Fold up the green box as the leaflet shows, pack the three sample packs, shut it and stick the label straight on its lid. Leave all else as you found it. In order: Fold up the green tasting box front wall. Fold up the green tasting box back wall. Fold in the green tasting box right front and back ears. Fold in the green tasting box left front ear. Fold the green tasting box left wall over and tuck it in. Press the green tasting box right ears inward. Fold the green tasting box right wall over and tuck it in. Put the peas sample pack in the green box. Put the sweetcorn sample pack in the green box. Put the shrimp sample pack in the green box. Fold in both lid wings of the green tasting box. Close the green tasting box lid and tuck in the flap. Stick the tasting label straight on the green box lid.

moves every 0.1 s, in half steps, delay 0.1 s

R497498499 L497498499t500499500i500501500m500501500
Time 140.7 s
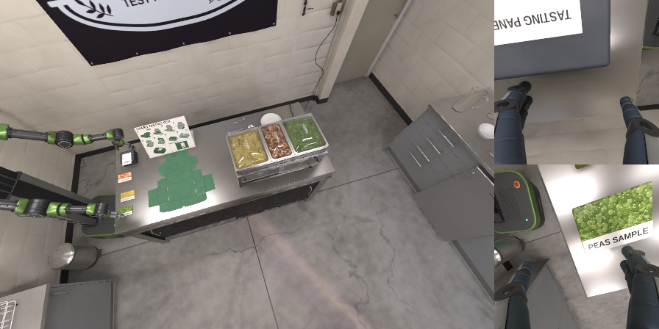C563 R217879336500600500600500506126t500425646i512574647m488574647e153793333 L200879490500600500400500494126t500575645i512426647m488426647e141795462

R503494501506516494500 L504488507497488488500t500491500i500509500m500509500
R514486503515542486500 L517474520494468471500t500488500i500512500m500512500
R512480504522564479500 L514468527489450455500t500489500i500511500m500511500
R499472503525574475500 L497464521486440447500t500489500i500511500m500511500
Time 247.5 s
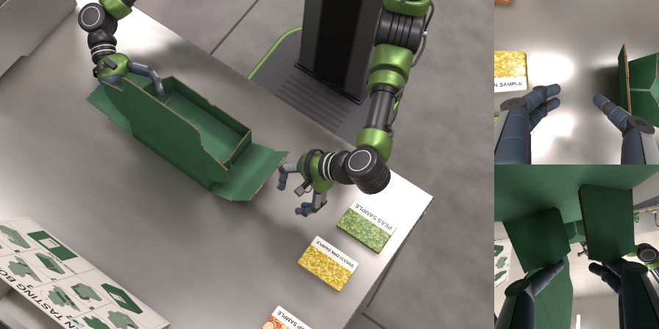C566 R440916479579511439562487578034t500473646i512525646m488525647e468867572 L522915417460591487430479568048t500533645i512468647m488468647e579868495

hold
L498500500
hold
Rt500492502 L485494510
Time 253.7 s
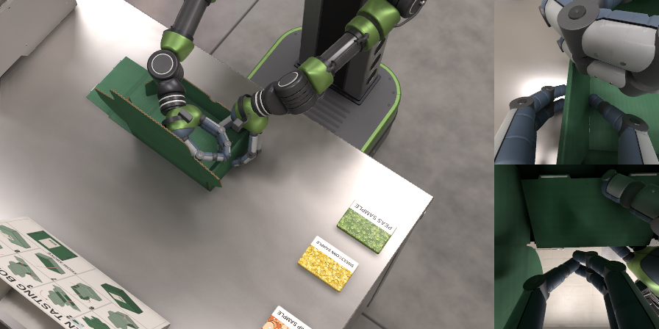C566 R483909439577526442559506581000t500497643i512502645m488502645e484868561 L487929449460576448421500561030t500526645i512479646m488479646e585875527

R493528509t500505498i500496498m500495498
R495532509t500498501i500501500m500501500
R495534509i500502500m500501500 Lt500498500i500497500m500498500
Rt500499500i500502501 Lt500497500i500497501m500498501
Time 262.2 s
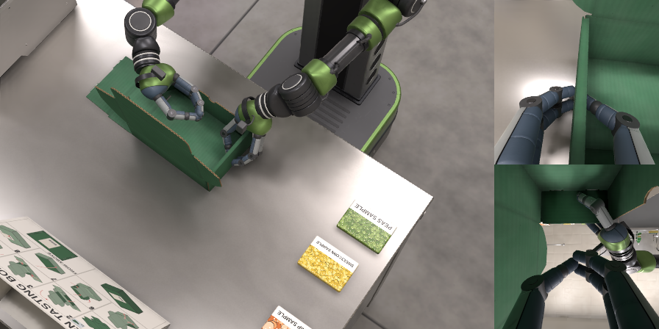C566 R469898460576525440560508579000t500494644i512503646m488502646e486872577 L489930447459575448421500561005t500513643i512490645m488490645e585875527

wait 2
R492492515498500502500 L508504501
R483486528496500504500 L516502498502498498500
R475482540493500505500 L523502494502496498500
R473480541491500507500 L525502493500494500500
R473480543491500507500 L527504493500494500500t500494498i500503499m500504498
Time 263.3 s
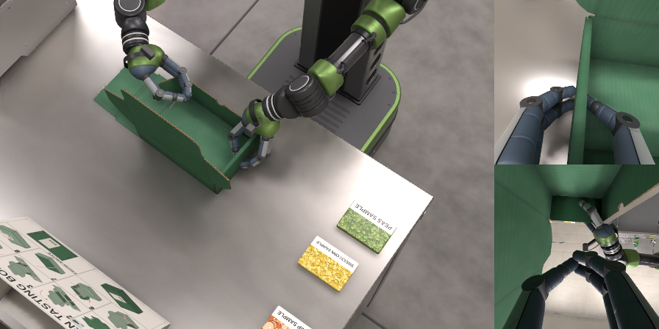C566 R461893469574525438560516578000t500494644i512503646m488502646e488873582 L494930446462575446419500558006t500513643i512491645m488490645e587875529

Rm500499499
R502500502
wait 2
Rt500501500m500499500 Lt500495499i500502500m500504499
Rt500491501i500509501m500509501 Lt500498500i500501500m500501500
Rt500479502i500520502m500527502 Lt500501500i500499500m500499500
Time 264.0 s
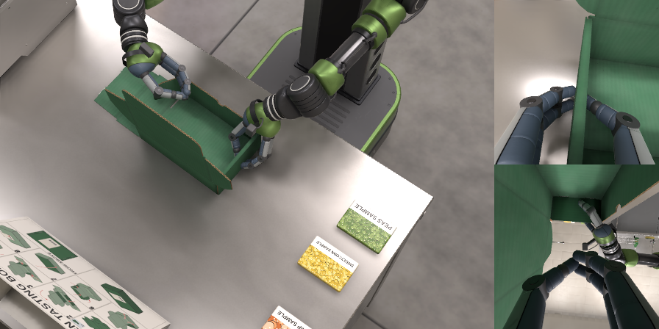C566 R461893470574525438560516578000t500494645i512503646m488503646e488873582 L495930445462575446419500558006t500513643i512491645m488490645e587875529

Rt500468501i500533501m500531501 Lt500502500i500498500m500498500
Rt500473501m500532500 Lt500504500i500496500m500497500
Rt500478499i500524499m500521499 Lt500504500i500495500m500495500
R502498502498500500500m500513499 Lt500515501i500484501m500485501
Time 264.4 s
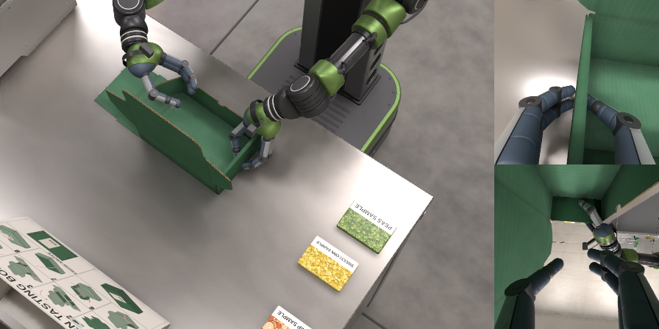C566 R461893470574525438560516578045t500467646i512529648m488530648e488873582 L495930445462575446418500558010t500516644i512489645m488488645e587875529

R502498502t500494499 L502498502t500522502i500477501m500477501
Lt500529501i500471501m500473501
Lt500522501i500475500m500475500
hold
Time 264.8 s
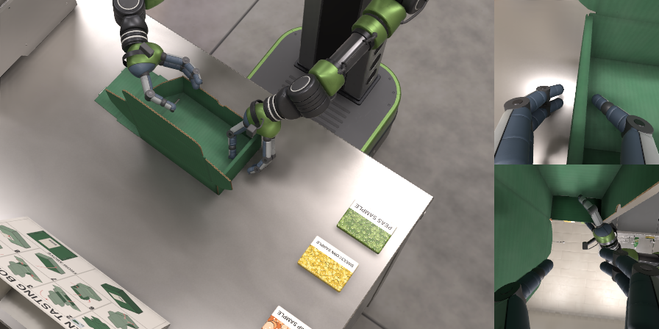C566 R461893470574524438560517578069t500456646i512542647m488543647e488873583 L495930445462575447418500558050t500536645i512469647m488469647e587875529

hold
hold
hold
hold
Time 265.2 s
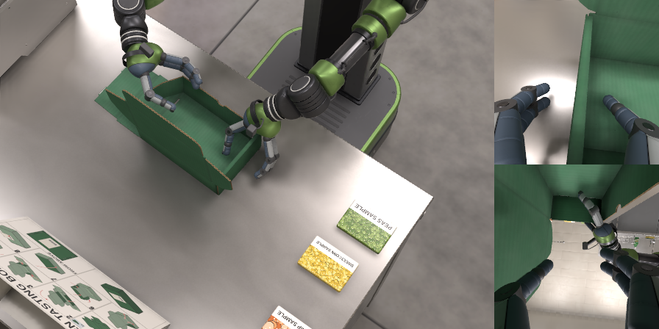C566 R461893470574524438560517578069t500456645i512542647m488543647e488873583 L495930446462576447418500558079t500549646i512452646m488452646e587875529

hold
L500500502
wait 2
L500498502
R500498504 L504492504
R488488517496500504500 L512466517
R476476532489500509500 L523436533
R469466545485500512500 L530412542
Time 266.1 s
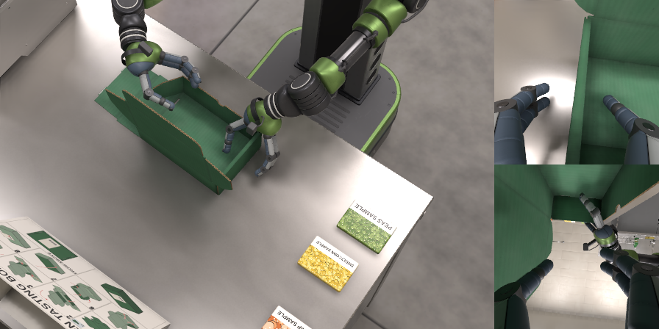C566 R460892471574525438560518578069t500456645i512542647m488543647e488873583 L496927447462576447418500558079t500549646i512452646m488452646e588875530

R467466547485500512500 L527406543498504500500
R464486538493498509500 L501428526482528496500
R461512524502498504500 L468456502467556492500
R460532514510498503500 L443482486455576489500
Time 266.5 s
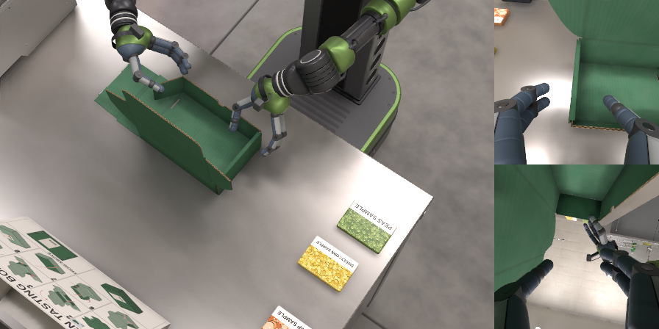C566 R454888478573525436558527577069t500456645i512542647m488543647e488874585 L498914453458573446424504564079t500549646i512452646m488452646e593874535

R461540510512498501500 L434490479451584490500
R460542512512498501500 L434496481451588490500
R462540514512498501500 L435498487449588492500
R464538516512498501500 L436500495448588494500
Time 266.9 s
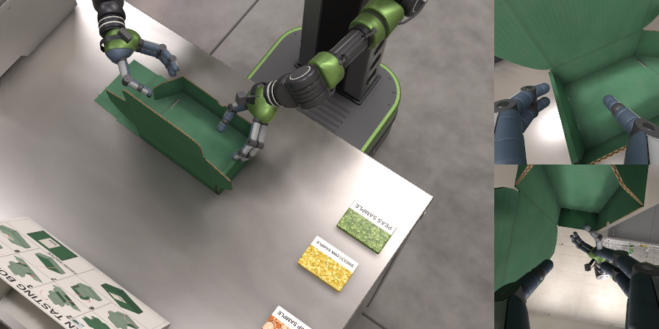C566 R447895480573529439557523579069t500456645i512542647m488543647e484873582 L486912449437562452463530588079t500549646i512452646m488452646e586875527

R464538516512500503500 L439502501450588494500
R466540516514500504500 L443506510450590494500
R466540516514500504500 L448508516450590494500
R468538519512500501500 L453510525450590496500
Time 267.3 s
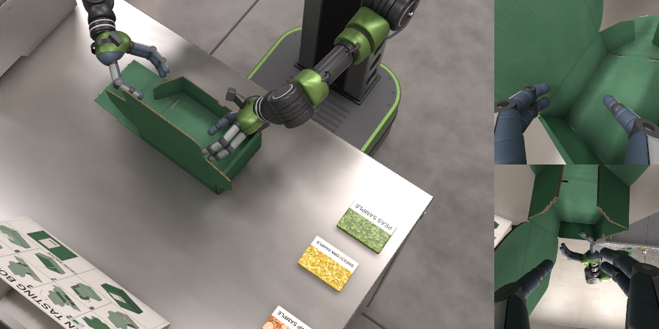C566 R441902482573535441556518581069t500456645i512542647m488543647e479872580 L476913450419553473509557582079t500549646i512452646m488452646e577873517

R471540521512502501500 L458510530452590497500
R473540521512502503500 L462512534452590497500
R475540521512502503500 L466512538452590497500
R479540522510502503500 L465512542452590497500
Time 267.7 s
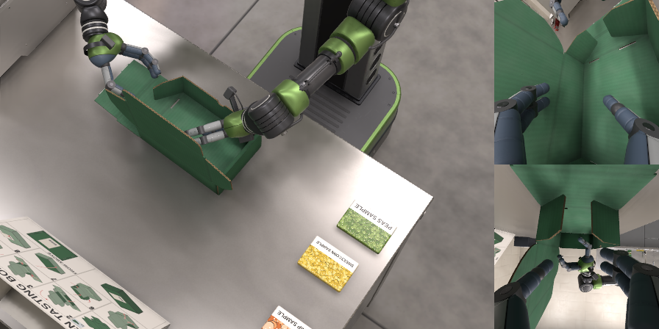C566 R435909485572539443557513581069t500456645i512542647m488543647e476871579 L468915455414551503546575547079t500549646i512452646m488452646e569870509

R479542522510504503500 L465510542454590495500
R484542520509504505500 L465510542454590495500
R486542517510504503500 L467510541454588495500
R490540515510502503500 L471508539458582495500
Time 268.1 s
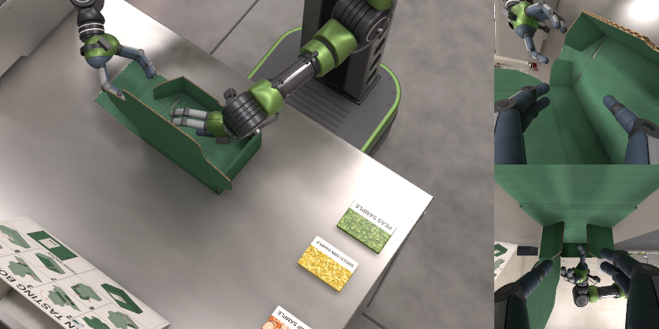C566 R432917489571544444558509581069t500456645i512542647m488543647e473870578 L462917463424557531560580497079t500549646i512452646m488452646e559867504

R492536515510502503500 L474506535464572496500
R497522512 L483504524476548497500
hold
hold
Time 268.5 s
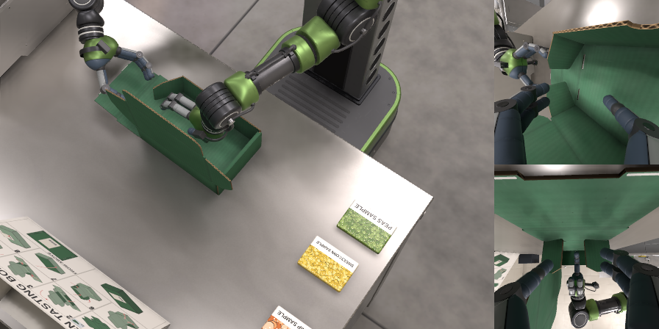C566 R430922491569547446559506581069t500456645i512542647m488543647e472870578 L458919468441566546553575460079t500549646i512452646m488452646e551863502

hold
hold
hold
hold
L504498502
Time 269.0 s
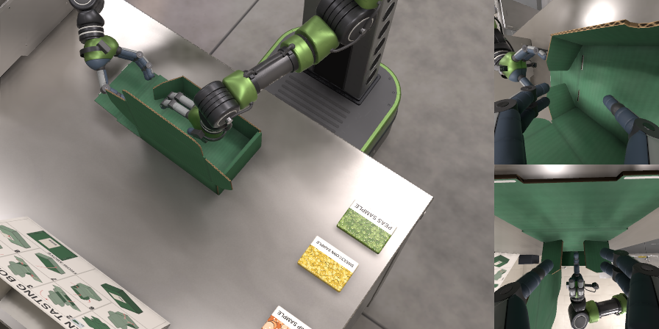C566 R430923491569547446559506581069t500456645i512543647m488543647e472870578 L458919468441567546553574459079t500549646i512452646m488452646e551863502

L508496505
R504498500
L506496503
hold
hold
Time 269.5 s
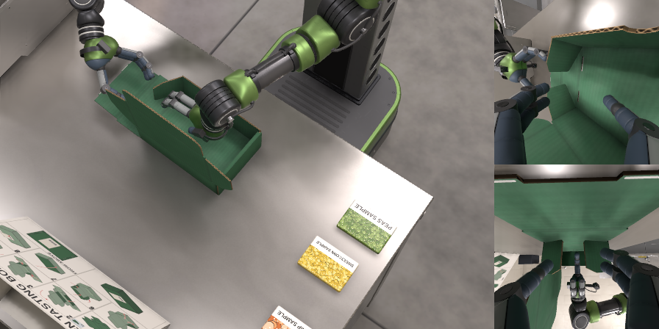C566 R430922491569547446559506581069t500456645i512542647m488543647e472870578 L458918469441567546553574459079t500549646i512452646m488452646e551863502

R506502499 L506512499
R511508495 L510528497
R513512493 L510534497
R517512492 L506528499
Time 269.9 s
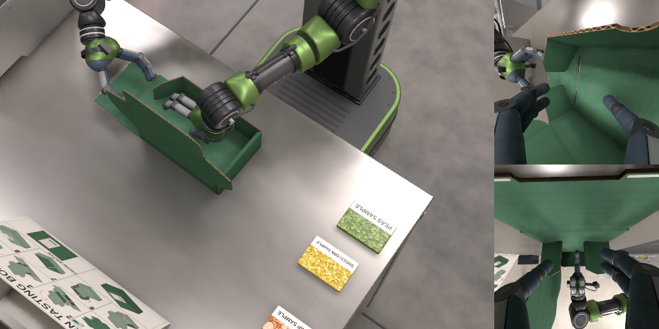C566 R431923490569547446559506581069t500456645i512542647m488543647e472870578 L459921468441567546553574459079t500549646i512452646m488452646e551863502

R528508481 L504516500
R544504469
R555500458 Lt500504500
R559498454 Lt500505500
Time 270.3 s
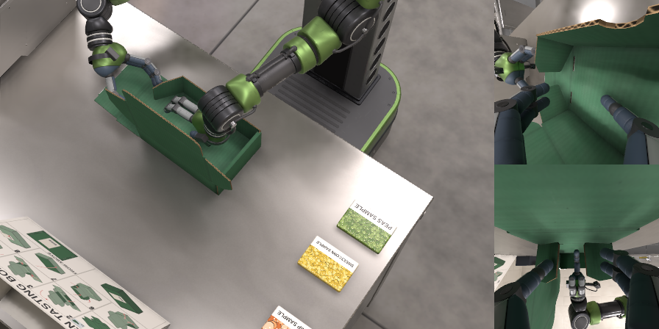C566 R435925488569548446559506581069t500456645i512542647m488543647e474870578 L460923468441567546553574459076t500545646i512452646m488452646e551863502

R559498454 Lt500506500
R557500456 L500506504500502500500t500507500
R542500468 L495508508493502491500t500508500
R524498483 L489512513486500482500t500509499
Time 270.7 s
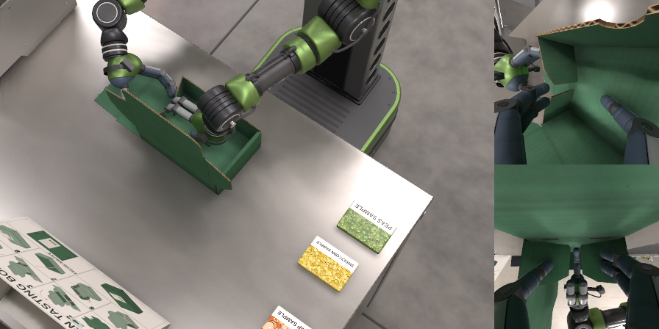C566 R445925479569548446559506581069t500456645i512542647m488543647e478871577 L460924468442568545553574458075t500545645i512452646m488452646e551863502

L486516515481500476500t500510499
L484518516481500476500
R502500500 L486522517482500478500t500511500
R500500502 L488522515484500480500t500511500
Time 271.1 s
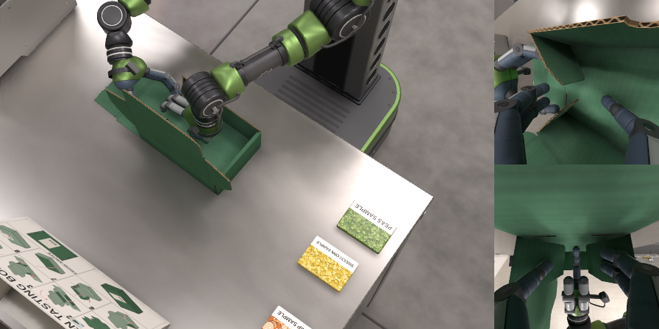C566 R447925478569548446559506581069t500456645i512542647m488543647e479871577 L458925469452580537563560451077t500546645i512452646m488452646e547861503

R487500513 L493522511t500511500
R471500521 Lt500512500
R474500519 Lt500512501
R483500512
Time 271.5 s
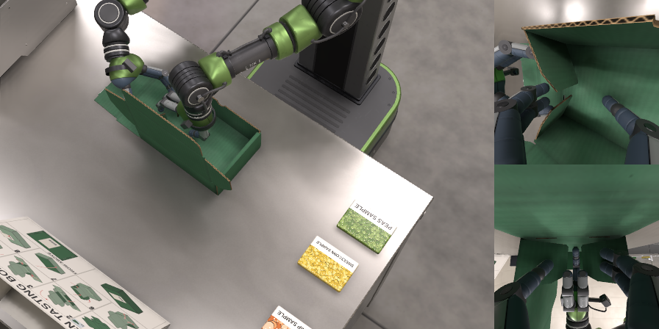C566 R444925480569547446559506581069t500456645i512543647m488542647e479871577 L456926470459586531568551447078t500547645i512452646m488452646e542859504

Lt500512501
hold
Lt500512500
Lt500513500
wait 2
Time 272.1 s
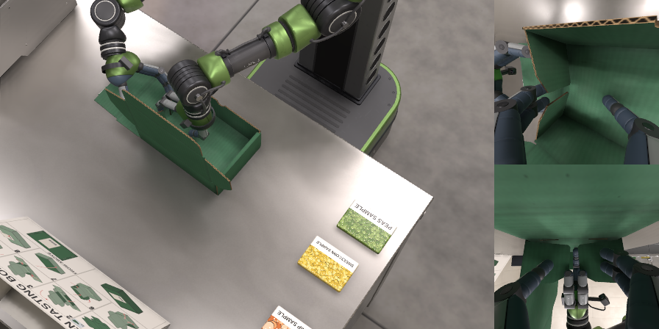C566 R443925481569547446559506581069t500456645i512542647m488543647e478871577 L456925470460586531568551447079t500548646i512452646m488452646e542859504

R498500498 Li500500501
Lt500513500m500500501
Lt500514499
Li500501500
hold
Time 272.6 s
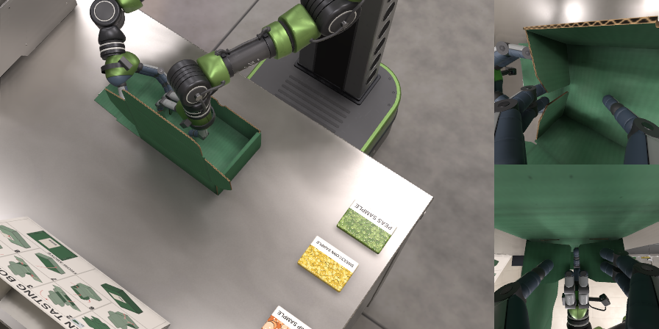C566 R443925481569547446559506581069t500456645i512542647m488543647e477871577 L456925470460586531568551447080t500548646i512451647m488451647e541859504

Lt500502500
Lt500496500i500503500m500504500
R487494511t500509500i500492500m500492500 L502522504t500493500i500505500m500505500
R462486530t500512500i500488500m500488500 L499520506t500496500i500503500m500504500
R449480541494492513500t500512500i500488500m500488500 L497518508t500497500i500505499m500505499
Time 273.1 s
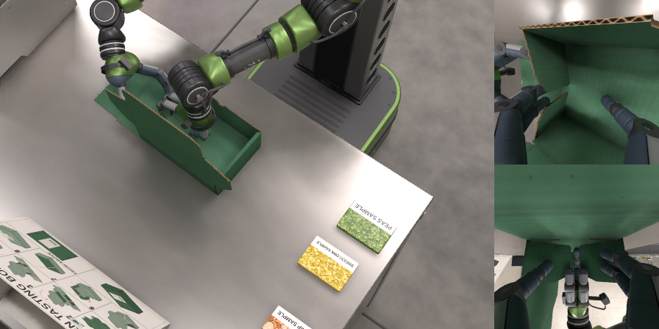C566 R442925481569548446559506581067t500457645i512542647m488542647e477871577 L457926470460586531568550447074t500544645i512453647m488453647e542859504

R456482535484474534500t500512500i500488500m500488500 L499516508t500499500i500505499m500505499
R471486523474456555500t500502500i500498500m500498500 L499516508
R479490512468448567500t500511497i500492498m500492498 Lt500501501i500504500m500504500
R483492508466446571500t500505500i500495500m500494500 Lt500502501i500504500m500504500
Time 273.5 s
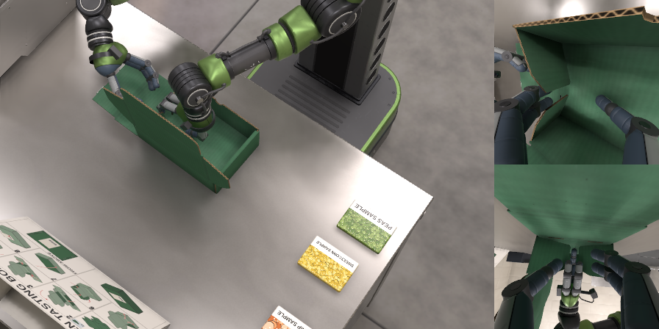C566 R435922487567554450547521586040t500471646i512528647m488529647e474870577 L456927470459586532567552447062t500536644i512457646m488457646e542859504

R483494506464444570500m500495500
R485496506464444570500i500499500m500499500
R485500506462444570500t500510497i500492498m500492498
R487500507462442570500t500500501i500499500m500499500
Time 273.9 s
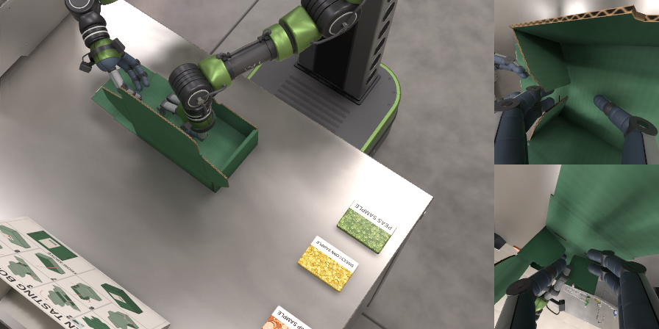C566 R432922489556571457504550587031t500476645i512524647m488524647e470868575 L456927470459585532567552447057t500534644i512460646m488460646e542859504

R489502507462442568500t500499501 Lt500505501
R491502507462442568500 Li500501500
R491504507460442568500t500497500
R491504505460440566500
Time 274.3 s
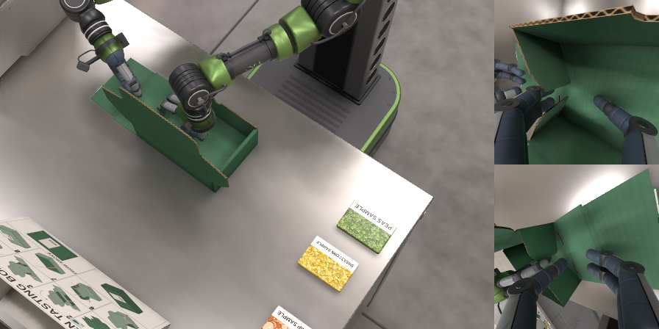C566 R429923490539581456455559567028t500477646i512522646m488522646e468868574 L456927470459585532567552447057t500534644i512460646m488460646e542859504

R491504505460440566500
R491506505460440566500 Lm500501500
R491508507460440566500
R491510507461440564500
